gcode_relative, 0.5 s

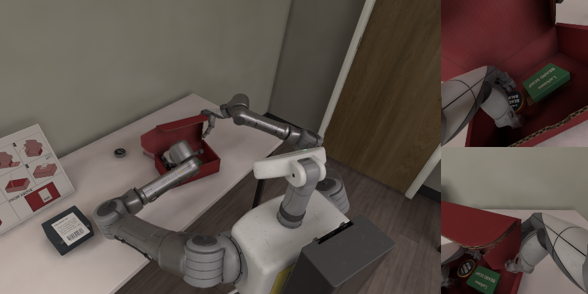R 727 -97 924, -8 58 -81, 99 14 0, 40, tips 13 16 134, 25 72 136, 6 72 135, -12 73 131. L 655 55 798, 0 -5 -100, -100 -1 0, 69, tips 12 -12 134, 25 -99 135, 7 -96 134, -12 -101 132. Base. Camera -258 470 1748, 64 -45 -62, -52 -85 9

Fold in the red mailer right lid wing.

T1 G91 G1 X7.6 Y4.3 Z-0.4 A0.5 B-0.1 C-3.3 S0.0
T1 M100 (thumb) 4.0 41.8 -12.1
T1 M100 (index) -2.2 -20.2 -8.2
T1 M100 (middle) 0.0 -10.1 -4.2
T1 M100 (ring) 0.0 -4.7 0.0
T2 G91 G1 X0.0 Y0.0 Z0.0 A0.0 B0.0 C0.0 S80.9
